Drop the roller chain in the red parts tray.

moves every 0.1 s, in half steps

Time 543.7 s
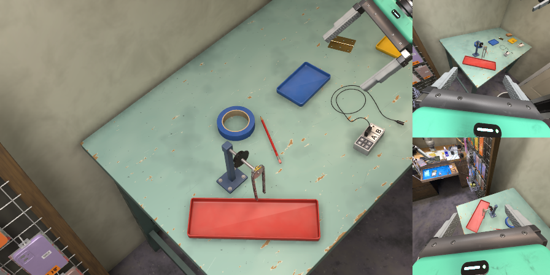C553 R543660404422558477459481589110e660669456 L485686290506546588600498494110e541717199

R502498497500500500497 L502498497
R501504498
R497514500500498500489
R490534503500496497500
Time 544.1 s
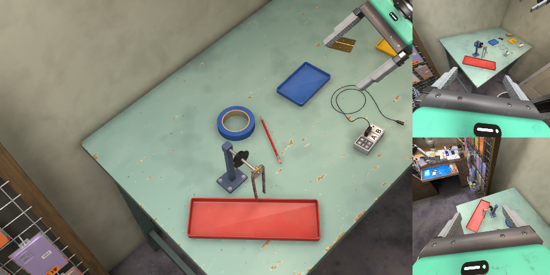C553 R542663405423559476458481589098e660669456 L485686290506546588600498494110e541717199

R482556507499494494489
R476576509498494493500
R472590511498492493488
R470598513498490493500
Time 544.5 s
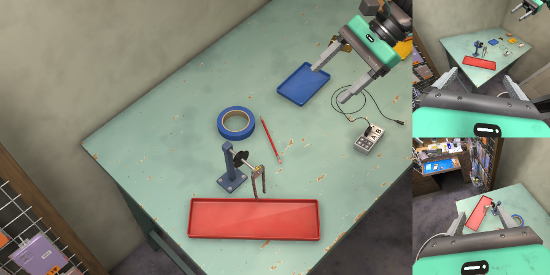C553 R536680407427562471452485587075e661668455 L484686290506546588600498494110e541717199

R468600513499490492488
R468600513499490492500e465504513
R468600513499490492488e461506515
R468600513499490492500e455506516
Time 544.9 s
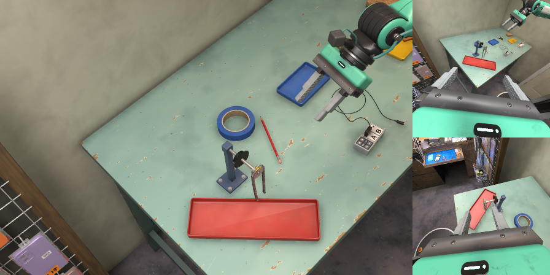C553 R528702410434566464445490583051e655668458 L484686290506546588600498494110e541717199

R469598514499492492488e446506514
R468598513498492493500e444512515
R468598513498492493491e441516515
R468600506499490492500e434522515
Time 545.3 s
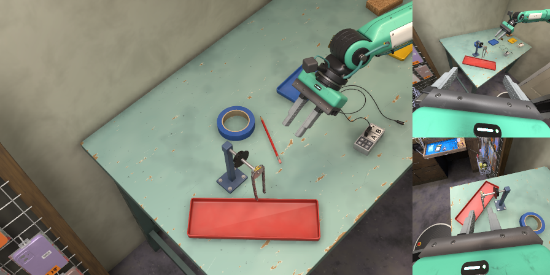C553 R521724413440569459439495579030e644670461 L484685290506546588600498494110e541717199

R467598497499490492500
R468592489499492492500
R472578484499492494500
R481558483501494496500
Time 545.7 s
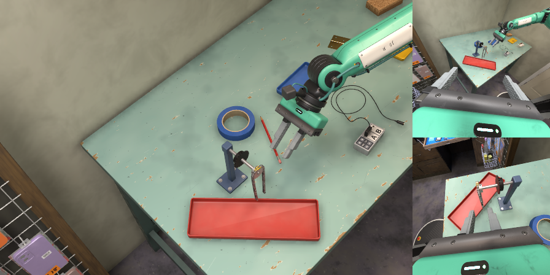C553 R514742411447571454433499574030e630675463 L484686290506546588600498494110e541717199

R488536486500496497500 L504498498
R496518489
hold
hold
hold
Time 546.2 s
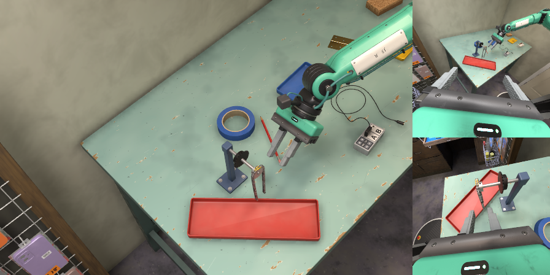C553 R513746410448572453433500574030e625677463 L485686290506546588600498494110e541717199

hold
R501496498
R502494497
hold
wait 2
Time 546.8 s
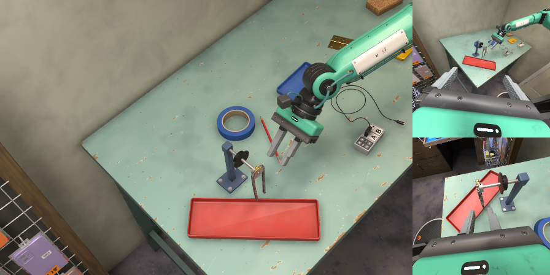C553 R513746410448572453433500574030e625677463 L485686290506546588600498494110e541717199

R498500496
R494504491
R485512484
R479516479
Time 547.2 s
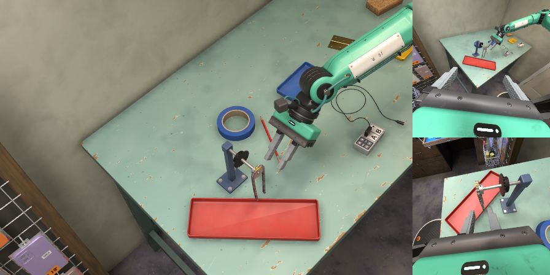C553 R510748408448572453432500574030e623678463 L485686290506546588600498494110e541717199

R477520475
R475520473
R477520475501502498500
R478518476
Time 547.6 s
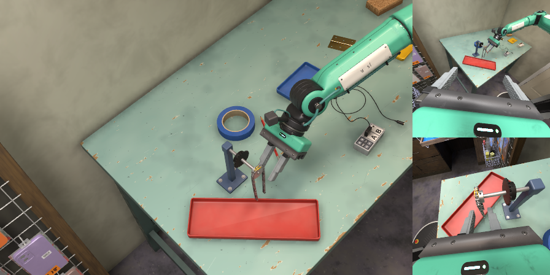C553 R504752403449572454433500574030e615682463 L485686290506546588600498494110e541717199

R483514479
R490508487
hold
R500498497
hold
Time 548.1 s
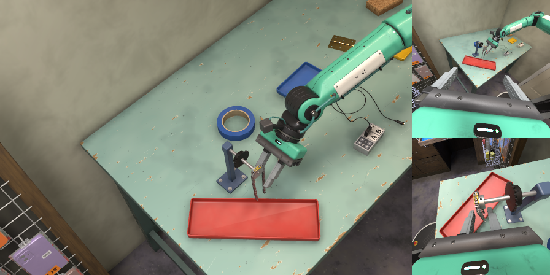C553 R502754401449572454433500574030e611684462 L485686290506546588600498494110e541717199

hold
R501496498500500500470
hold
hold
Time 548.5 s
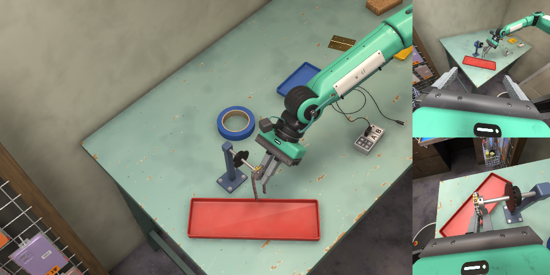C553 R502754401449572454433500574008e611684462 L484686290506546588600498494110e541717199

R504498498
hold
R509492502
R514484508
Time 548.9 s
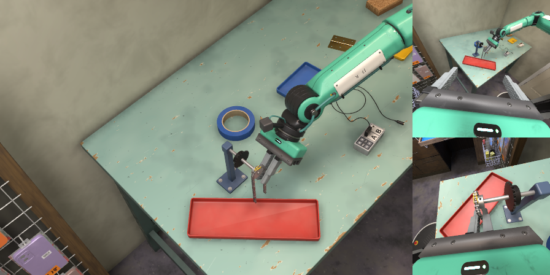C553 R503754401449572454433500574007e611684462 L484686290506546588600498494110e541717199

R522472514
R525462519
R522448517
R516432509
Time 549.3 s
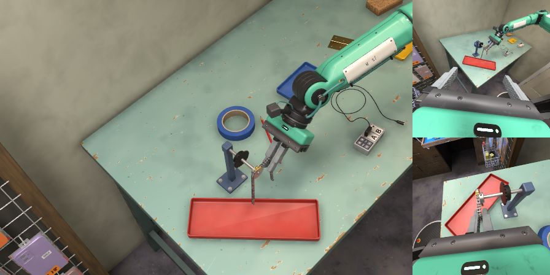C553 R507745405449572454433500574007e618680463 L485686290506546588600498494110e541717199

R506416502
R498404493
R494396491
R493396490
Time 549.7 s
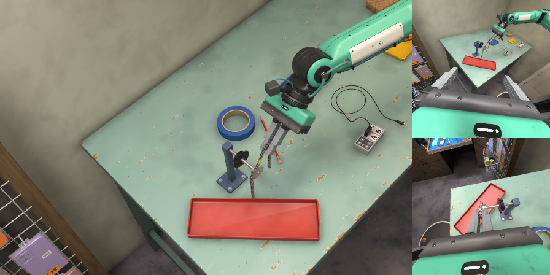C553 R506725404449572454433500575007e622678463 L484686290506546588600498494110e541717199

R485414484
R473436472
R460458460
R452476454
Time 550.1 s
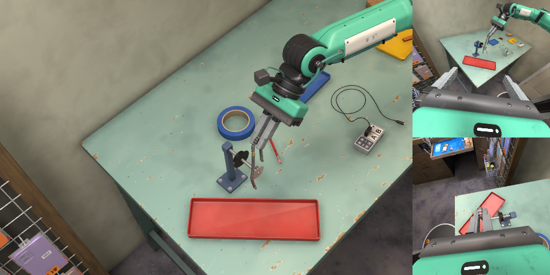C553 R500713398449572454433500574007e614679463 L484686290506546588600498494110e541717199

R462492461499506502500
R475502473499512502500
R483510479502522501500e472502497
R483516482502528501500e474502495
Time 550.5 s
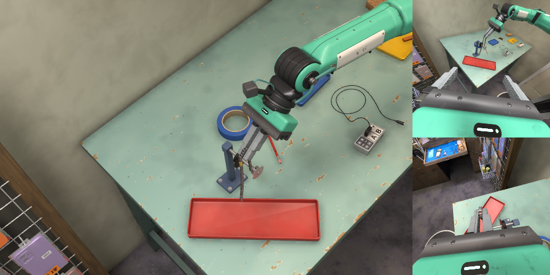C553 R493715393443572460442500582007e606681461 L485686290506546588600498494110e541717199

R482520481500532500500e469502494
R482524481500536500500e466508492
R482524481500536500500
R485526481500536500500
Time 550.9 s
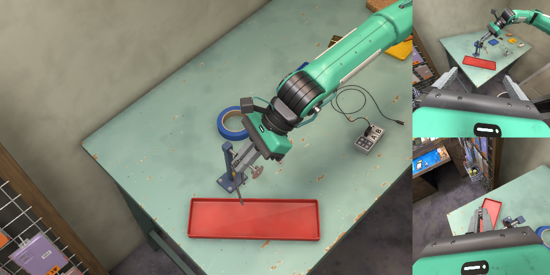C553 R489720390435572475465500594007e600682460 L484686290506546588600498494110e541717199

R485526481500536500500
R483526482500538500500
R485524484500538500500
R486524482500536500500
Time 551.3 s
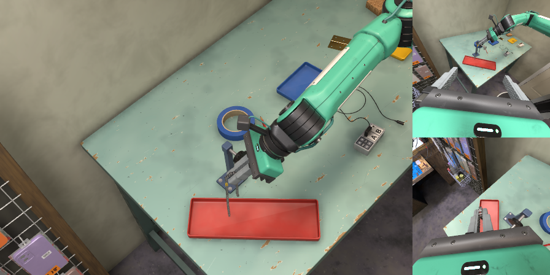C553 R485726387431572494491500600007e590686457 L484686290506546588600498494110e541717199

R488520483502530501500
R490516487502524501500
R494510491500518500500
R499504494500510500500
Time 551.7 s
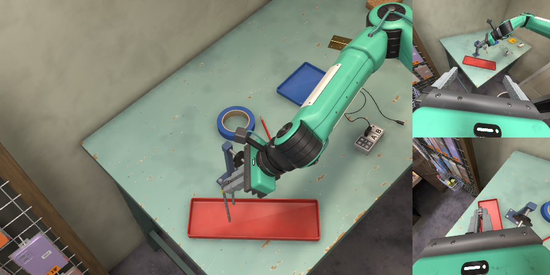C553 R483729384431572505507500600007e581690453 L484686290506546588600498494110e541717199

R501500498500504500500
hold
hold
hold
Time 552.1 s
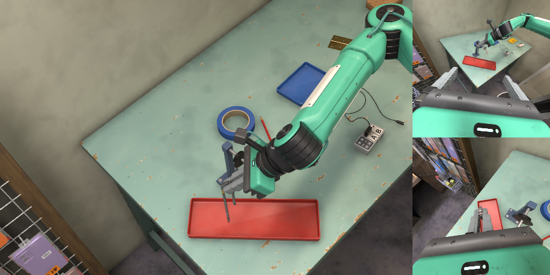C553 R483730384431572506508500600007e581690453 L485686290506546588600498494110e541717199

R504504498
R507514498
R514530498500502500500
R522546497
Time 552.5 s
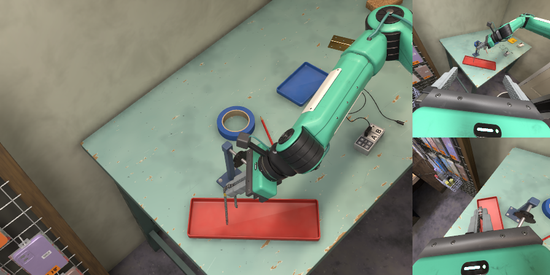C553 R484734384431572506509500600007e581691453 L485686290506546588600498494110e541717199

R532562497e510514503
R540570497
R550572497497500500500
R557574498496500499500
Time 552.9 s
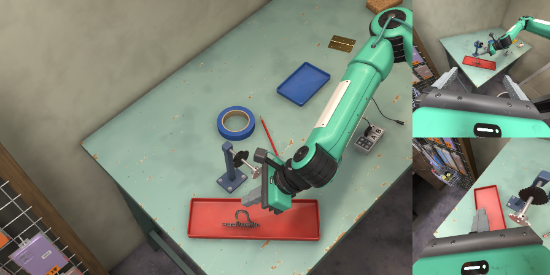C553 R493750384431572506509501600000e585695454 L485686290506546588600498494110e541717199

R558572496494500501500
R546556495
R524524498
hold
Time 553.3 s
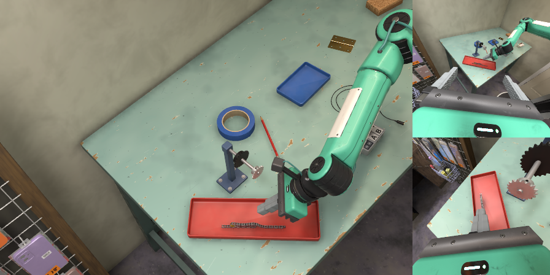C553 R500759384430572504509503600000e590698455 L485686290506546588600498494110e541717199

R501498498
hold
hold
R510488497500500500510
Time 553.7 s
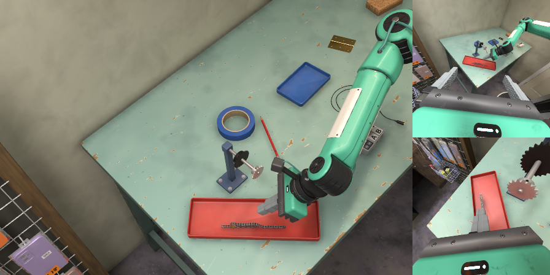C553 R500759384430572504509503600001e590698455 L485686290506546588600498494110e541717199

R519480495500500500530
R533464493
R546450489500500500535
R554434488
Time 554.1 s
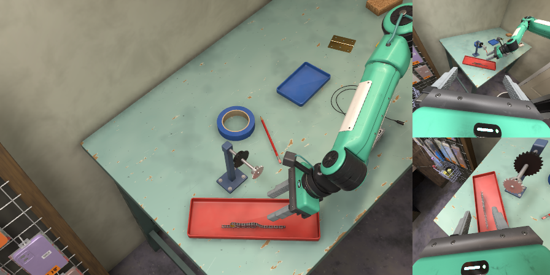C553 R508751382430572504509504600061e594695457 L485686290506546588600498494110e541717199

R557428488500500500540
R550426487502500501534
R541434489500500500525
R528450493500500500500
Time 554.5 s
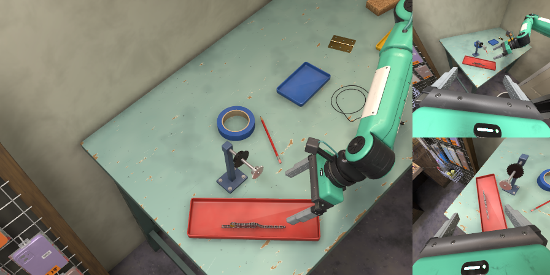C553 R517737380430572504509504600110e599690459 L485686290506546588600498494110e541717199

R516468495
R508484496
hold
hold
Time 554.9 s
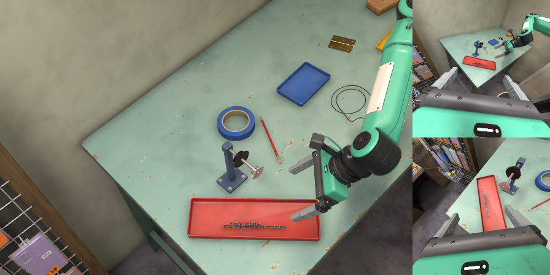C553 R518734380430572504509503600110e600689460 L484686290506546588600498494110e541717199

hold
hold
hold
hold
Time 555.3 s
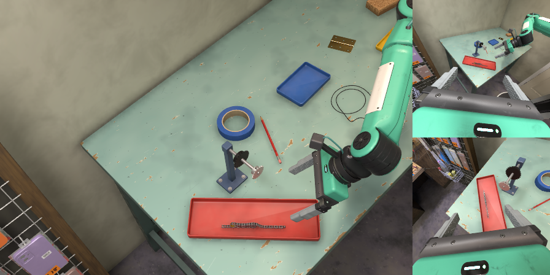C553 R518734380430572504509503600110e600689460 L485686290506546588600498494110e541717199

hold
hold
hold
hold
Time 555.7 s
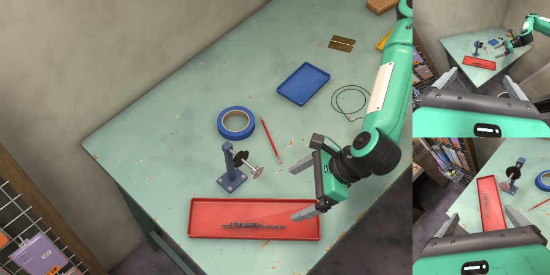C553 R518734380430572504509503600110e600689460 L485686290506546588600498494110e541717199

done
